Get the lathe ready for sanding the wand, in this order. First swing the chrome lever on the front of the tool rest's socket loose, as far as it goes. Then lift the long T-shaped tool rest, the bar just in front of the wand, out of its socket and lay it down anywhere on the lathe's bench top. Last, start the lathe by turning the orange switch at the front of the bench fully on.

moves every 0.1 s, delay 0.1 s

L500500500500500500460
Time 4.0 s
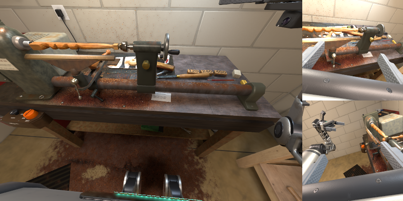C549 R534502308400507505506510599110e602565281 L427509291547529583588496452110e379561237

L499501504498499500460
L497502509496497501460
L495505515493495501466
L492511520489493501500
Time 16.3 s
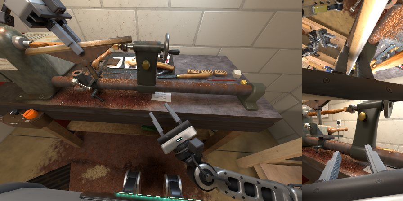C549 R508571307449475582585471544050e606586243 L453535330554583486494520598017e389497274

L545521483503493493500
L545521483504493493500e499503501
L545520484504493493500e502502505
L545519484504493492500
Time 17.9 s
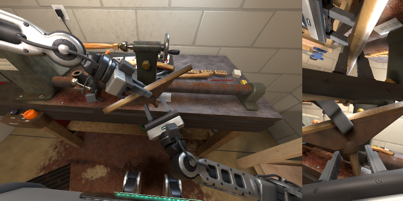C549 R502569316463484592588463529050e591595248 L500559313574566513474511596017e401488282

R499500501503499500464
L500498500500499499500
hold
R500500499
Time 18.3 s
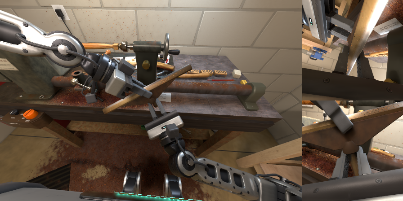C549 R502569317462480590588462529018e591594248 L500559313574566513473511596017e401488282

hold
hold
L501500500500500500538
hold
hold
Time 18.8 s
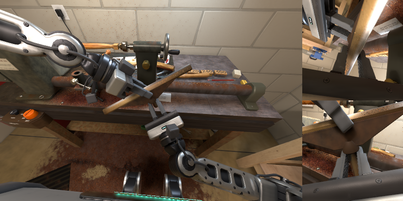C549 R502570316462481590588462529018e591594248 L501559313574566513473511596038e401488282

hold
L498500499
R502502502 L493494499
R504507504500501501500 L485488497
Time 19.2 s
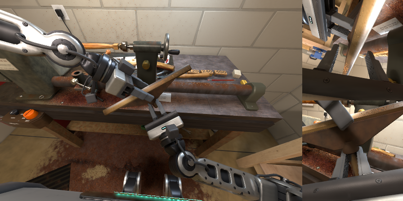C549 R502570316462481590588462529018e591594248 L500558313574566513473511596055e401488282

R506513507498501501500 L476486494501502501500
R508516511495502500500 L468487491502504503500e473511469
R511517515490503499500 L459494487503508507500e471516466
R514513517486504499500 L453503484505511510500e470526466
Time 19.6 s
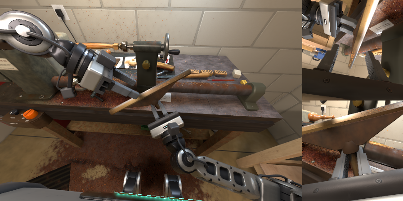C549 R505577320464487592588463530018e593593247 L488552310572568511477508597055e390492271

R514509515484506499500 L450510486506513512500e473532469
R514507512484507499500 L451514488506514513500
R513504508484507499500 L451515490506513513500
R513502506484507500500 L451516491507513512500
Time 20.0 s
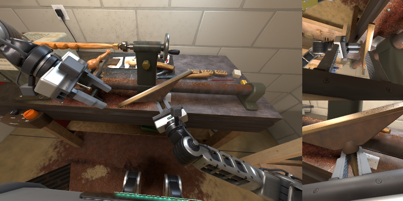C549 R512581327473512595590469530018e593592251 L466557304561579505496497600055e378506257

R513500504485507500500 L451517493507514512500
R514500502485508500500 L451518496506514513500
R515499499485509500500 L451518498506513514500e502556492
R516498497485509500500 L451518499506513513500e505542490
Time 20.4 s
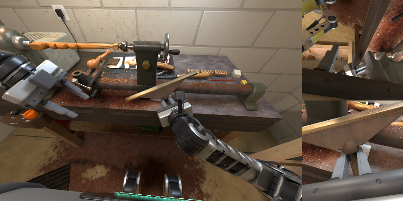C549 R518582328484537592593476526018e590592257 L445564302547588503518487598055e373534249

R516497495485509501500 L450519500506513513500e506533488
R517498494485509501500 L450519502507513513500e505521486
R518498493485509501500 L450518504507513513500e502508484
R519498492486509501500 L452517505506513513500e499499483
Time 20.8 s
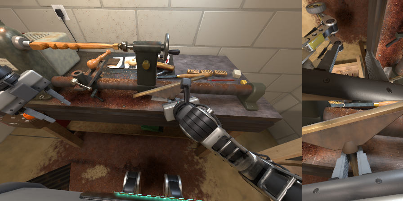C549 R526582326495559581596482519018e583593262 L424572302532595504539483590055e375551244

R516498493490507501500 L462513505505510510500e500498488
R512499495493505501500 L473509504503507507500e500499492
R509499495495504501500e501496505 L478507503503506506500e499497493
R504497497496502501500e525476524 L479507503503505506500e499497493
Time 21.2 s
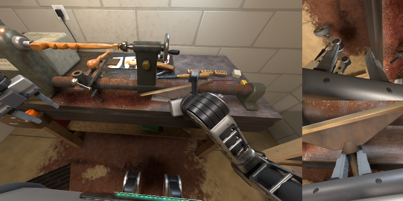C549 R532582323502572570598486512018e580593265 L409577304520598507554483582055e376551238

R510499495494503501500e549451537 L476507504503506506500
R524502492489507501500e549449526 L466511508505509509500
R531503489486509502500e539459510 L456515511507512511500
R533504488485509502500e535468498 L451516512507513511500
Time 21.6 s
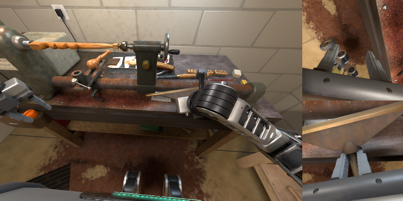C549 R539583320505581558599489507018e595577276 L395582307510599511566485574055e376551235

R536507490484509503500e536471488 L450516513507513512500
R540511492484508504500e541467478 L451515513507513513500
R543513496485506504500e542463472 L451514514507513512500
R543515503487505504500e534469471 L453514514507512512500
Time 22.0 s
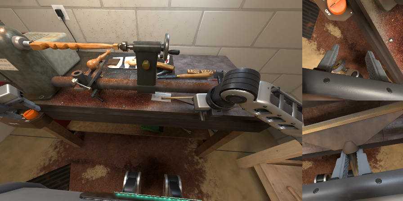C549 R555588316506594534600495497018e612563271 L374589312496598521581491558055e377553232

R539515509490504504500 L458513513506511511500
R527510513494502503500 L468509509505509508500
R515505514498501502500 L479505506504506506500
R506501509 L489503503
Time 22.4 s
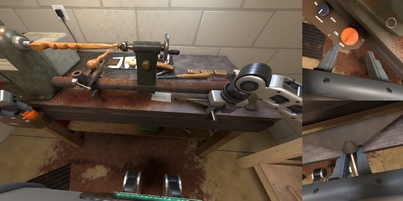C549 R570594320501598520600500493018e621554262 L357593317487595529590499544055e377554231

hold
hold
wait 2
R500497500
R499496500
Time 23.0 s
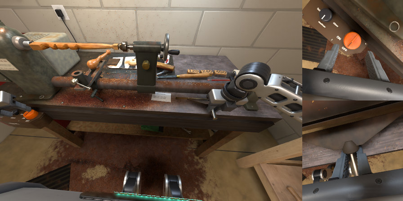C549 R570595322501598520600500493018e621554262 L356594318485594531590500543055e377554231

R499496500
hold
R500497500
hold
R500498501
R500498508
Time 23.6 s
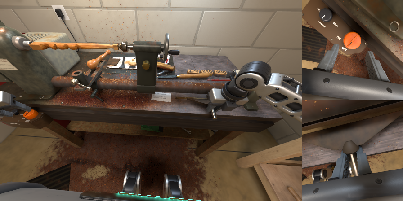C549 R570594322501598520600500493018e621554262 L356594317485594531590500543055e377554231

R501498515
R501499519
R501499520
R501500515
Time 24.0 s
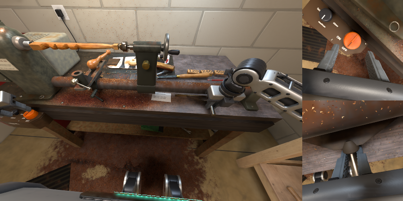C549 R571595327501598519600500493018e619555266 L356594318485594531590500543055e377554231

R501502508
R500502502
hold
hold
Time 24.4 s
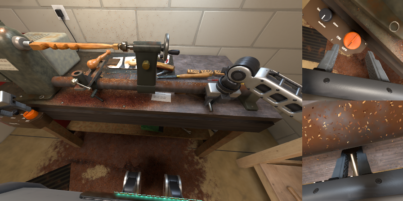C549 R571596332501598520600500493018e618556268 L356594317485594531590500543055e377554231

R500498500
hold
R500498500501500500527
hold
hold
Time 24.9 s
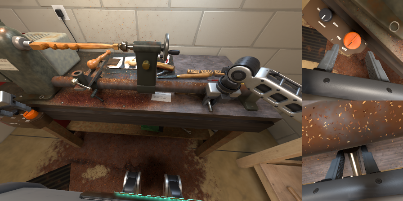C549 R571595332501598520600500493044e618556268 L356594318485594531590500543055e377554231

hold
R500497498 L499503501
R500490496 L498508502
R500481492 L497513504
